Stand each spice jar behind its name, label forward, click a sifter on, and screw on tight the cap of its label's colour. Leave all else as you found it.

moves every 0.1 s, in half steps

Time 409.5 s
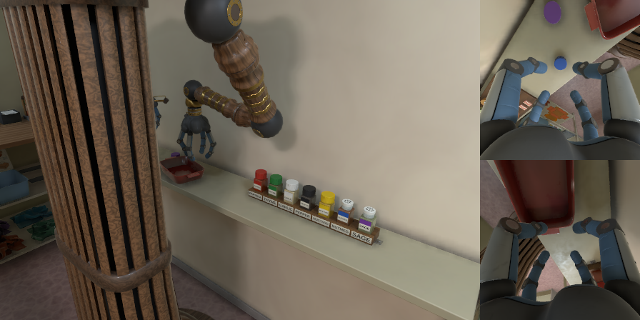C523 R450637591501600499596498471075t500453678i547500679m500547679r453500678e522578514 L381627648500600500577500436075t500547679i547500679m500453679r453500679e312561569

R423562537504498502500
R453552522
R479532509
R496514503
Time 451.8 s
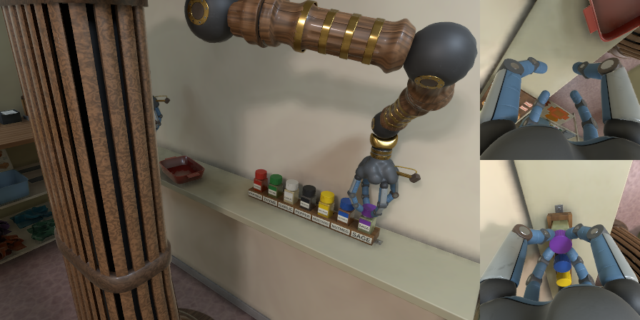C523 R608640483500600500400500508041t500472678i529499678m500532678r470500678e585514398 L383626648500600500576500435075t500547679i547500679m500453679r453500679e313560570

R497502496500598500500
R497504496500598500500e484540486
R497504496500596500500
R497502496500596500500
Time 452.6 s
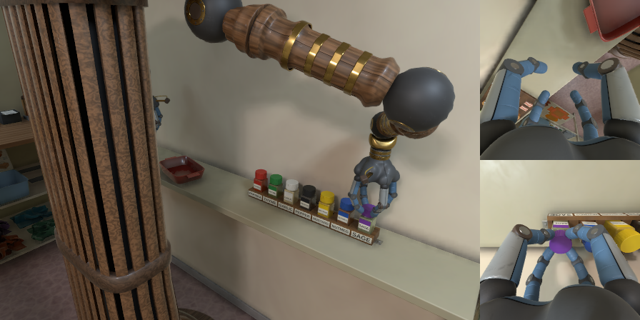C523 R607641482500600500501500600041t500472678i529499678m500532678r470500678e576532390 L383626648500600500576500435075t500547679i547500679m500453679r453500679e313560570

R496504498500598500500e476548495
R496504498500600500500
R498504498500602500500
R498504500500602500500e471554503
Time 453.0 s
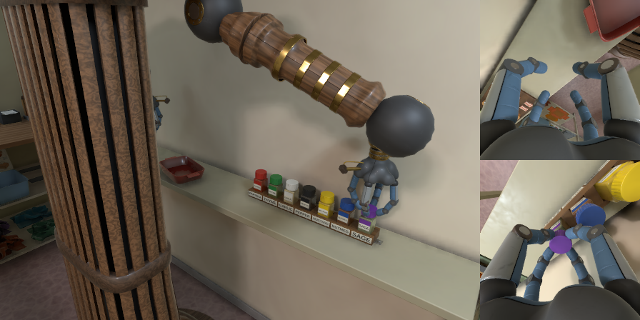C523 R607641483500600500571500571040t500472678i529499678m500532678r470500678e569543389 L383626648500600500576500435075t500547679i547500679m500453679r453500679e313560570

R498504500500602500500
R498504498500602500500i479502490m500482492
R498504498500604500500e467558510
R498504500500606500500
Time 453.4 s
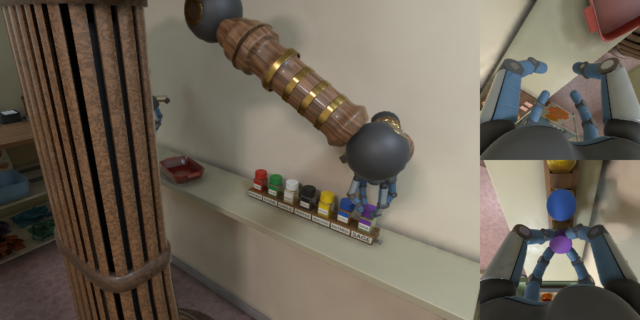C523 R606641483500600500600500499041t500472678i529500678m500532678r470500678e562556390 L383626648500600500576500435075t500547679i547500679m500453679r453500679e313560570

R500504498500596500500e474542513
R500502498500576500500
R498502498498548500500e489520509
R498502498498522500500
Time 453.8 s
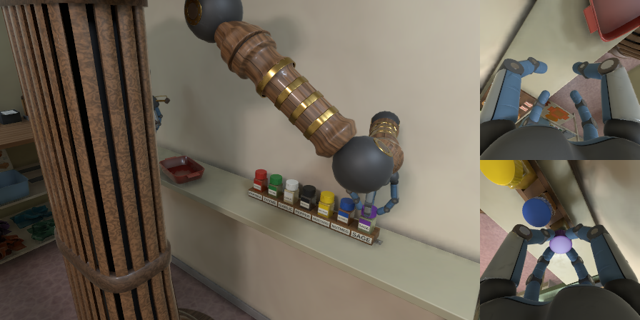C523 R606641483500600500588500452041t500472678i529500678m500532678r470500678e557563392 L383626648500600500576500435075t500547679i547500679m500453679r453500679e313560570

hold
hold
Rt500510495i484501492m500486494r515498493
R499498496500496500500t500503499i494500498m500495498r505499498
R499492496500486500500t500499500i501500500m500501500r499500500
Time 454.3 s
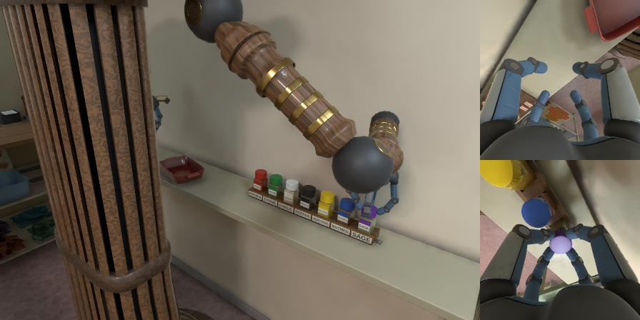C523 R606641483500600500588500452041t500472678i530500679m500533678r469500678e557563392 L383626648500600500576500435075t500547679i547500679m500453679r453500679e313560570

R500486496500472500500t500499500i501500500m500501500r499500500
R500484498500442500500t500499500i501500500m500501500r499500500e529458492
R500488498500416500500t500498499i502500499m500502499r499500499e539442491
R500492498500402500500t500494499i505500499m500505499r496500499e539440493
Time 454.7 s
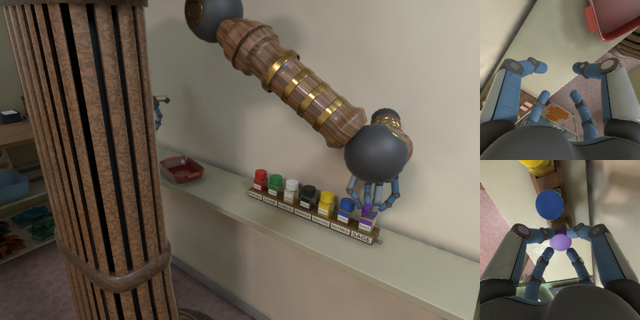C523 R607639483500600499600500492046t500469679i532500679m499535678r467500679e563555390 L383626648500600500576500435075t500547679i547500679m500453679r453500679e313560570

R500496498500398500500t500494500i506500500m500505501r496500500e537442496
R500498498500400500500i504500500m501503501
R500498500502400502500m501500501
R498500498502402502500t500499500m500498500e532448504
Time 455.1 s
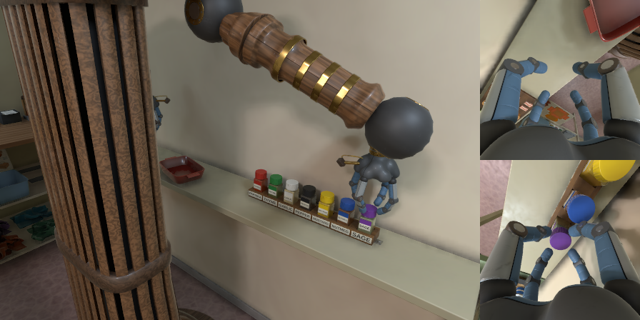C523 R607638483500600500576500565056t500464679i537500678m500539678r464500679e570543389 L383626648500600500576500435075t500547679i547500679m500453679r453500679e313560570

R500498498500402500500
R500498498500402500500
R498498498500402500500
R498498500500402500500r499500500e525454513
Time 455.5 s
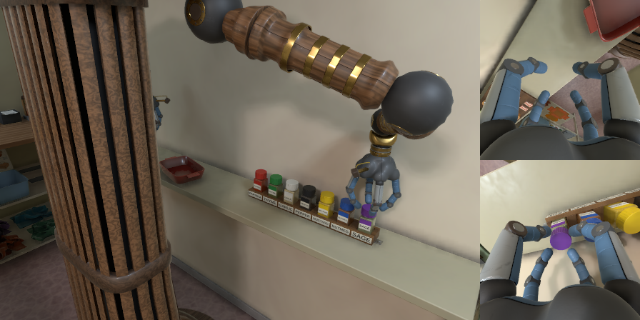C523 R607638483500600500510500600055t500463678i537500678m500538678r464500679e576532390 L383626648500600500576500435075t500547679i547500679m500453679r453500679e313560570

R500498498500402500500
R500498498500402500500
R500498498500402500500e522458517
R498498498500404502500
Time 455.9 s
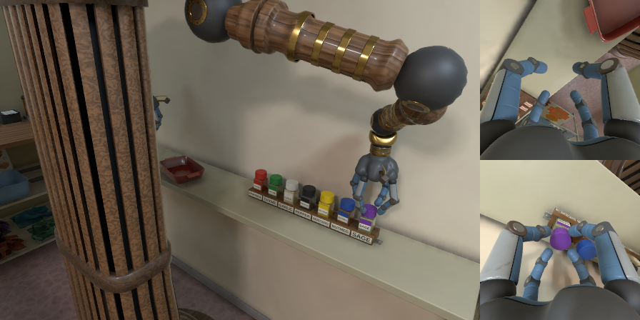C523 R607638483501600500438501578055t500463678i537500678m500538678r463500679e581522393 L383626648500600500576500435075t500547679i547500679m500453679r453500679e313560570

R500498498500404502500
R500498498502404500500e516466518
R498500498502404500500
R498498498500416500500
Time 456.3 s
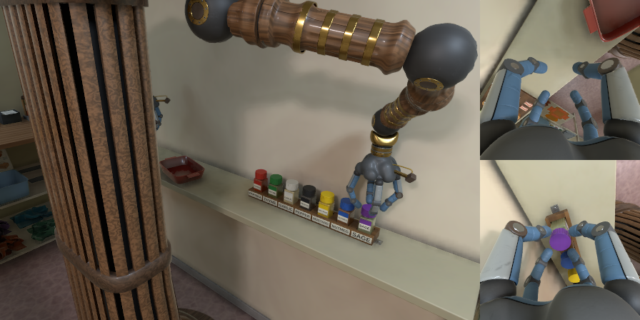C523 R607638483500600500401500515055t500463678i537500678m500538678r463500679e584514396 L383626648500600500576500435075t500547679i547500679m500453679r453500679e313560570

R500498496500442500500
R500498498500468500500
R498500498500488500500
hold
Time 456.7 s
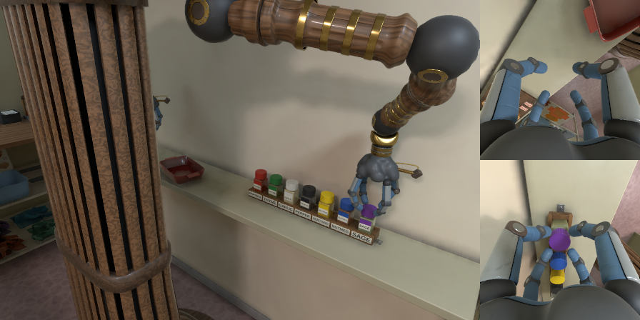C523 R608638483500600500401500485055t500463678i537500678m500538678r463500679e585512398 L383626648500600500576500435075t500547679i547500679m500453679r453500679e313560570

R498498498
hold
R498502500t500504500i497500500m500497500r504500500
R498508500i496500500m500496500e503500506
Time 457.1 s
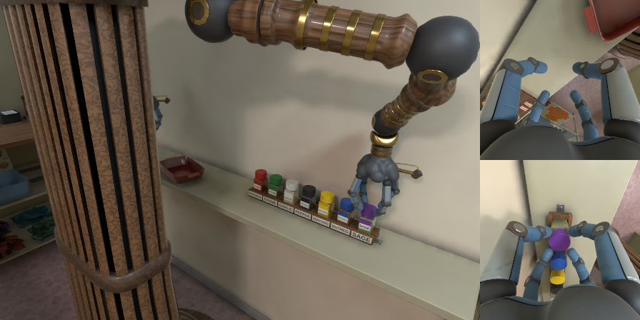C523 R607639483500600500401500486051t500465678i536500678m500536678r464500679e585512398 L383626648500600500576500435075t500547679i547500679m500453679r453500679e313560570

R498512498t500504500r504500500
R500510498t500504500i496500500m500496500r505500500
R500506500t500504500i496500500m500496500r499500500
R498502500t500504500i496500500m500496500r499500500
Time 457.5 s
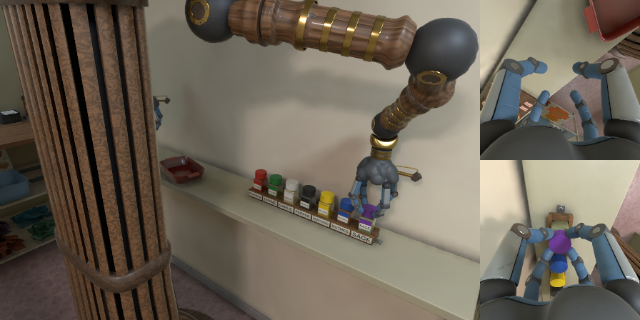C523 R608641483500600500401500486044t500470679i531500678m500533679r466500679e586513399 L383626648500600500576500435075t500547679i547500679m500453679r453500679e313560570

Rt500499500i496500500m500501500
Ri496500500
R498502498500510500500t500502499i498500499m500496499r503500499
R498502498500532500500t500510497i489500495m500486495r513500495
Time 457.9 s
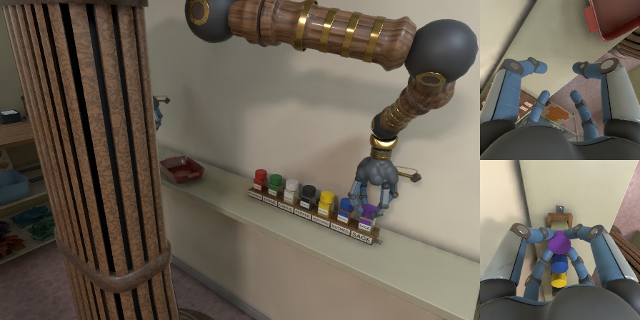C523 R607641483500600500400500492043t500470678i529499678m500533679r466500679e585513398 L383626648500600500576500435075t500547679i547500679m500453679r453500679e313560570

R498502498500558498500t500516493i480500489m500477489r522500489
R499500496500580498500t500518491i476501486m500473486r526500487
R499500496500592500500i477501487e486534486
R499500496500596500500m499474487
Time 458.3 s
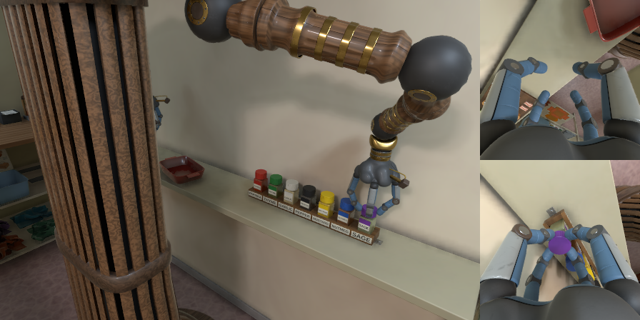C523 R607641482500600500415500552040t500472678i527499677m501531678r468501678e582520395 L383626648500600500576500435075t500547679i547500679m500453679r453500679e313560570

R498500498500598500500
R498500498500598500500r525499488e483540490
R498500498500598500500
R496500498500598500500
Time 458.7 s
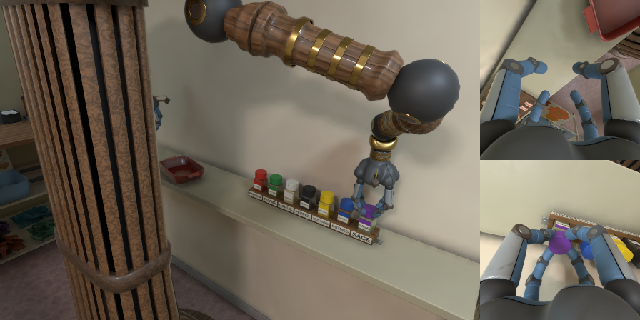C523 R607641482500600500475499597040t500472678i527499677m501531678r468501678e578529391 L383626648500600500576500435075t500547679i547500679m500453679r453500679e313560570

R498500498498598500500e480544496
R498500498498598500500
R498500498498596500500
R498500500500598500500e476548499
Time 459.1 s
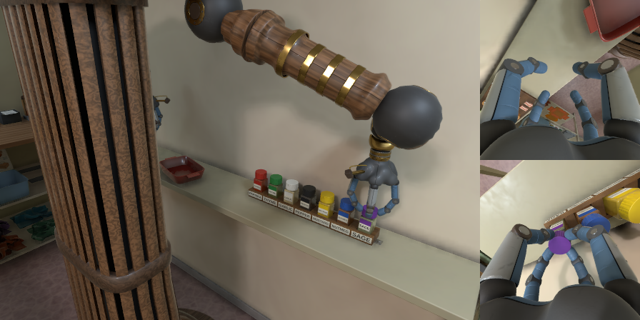C523 R607642482499600500548500588040t500472678i527499677m501531678r468501678e572539389 L383626648500600500576500435075t500547679i547500679m500453679r453500679e313560570

R498500500500600498500
R496502500498600498500i478502488m498474487
R498502500498602500500e471554506
R498500500500602500500
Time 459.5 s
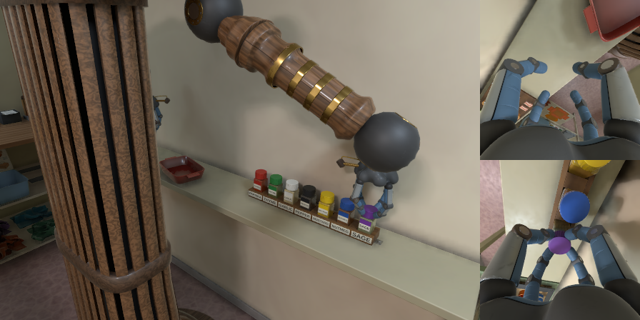C523 R607642483500600500596500528040t500472678i527500677m500531678r468501678e565551389 L383626648500600500576500435075t500547679i547500679m500453679r453500679e313560570

R498502500500602500500
R498502500500600500500e466554516
R498502498498584500500
R498502498498564500500m495474486r524496487
